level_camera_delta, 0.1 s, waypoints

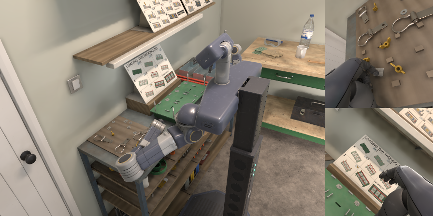R 210 727 1497, -46 88 16, -83 -48 28, 96, tips 15 -12 123, 21 106 124, 4 106 125, -13 107 122, -28 104 102. L -153 1007 1001, 16 99 -5, 93 -17 -33, 52, tips 15 -2 124, 15 -93 126, 6 -44 74, -10 -40 66, -21 -39 59. Base. Camera 1038, -4 57 82, 100 7 0

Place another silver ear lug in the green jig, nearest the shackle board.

R500500500500500500500 L508500492500501500499t500500500i500501500m500500500r500500499l500499500 B500500500
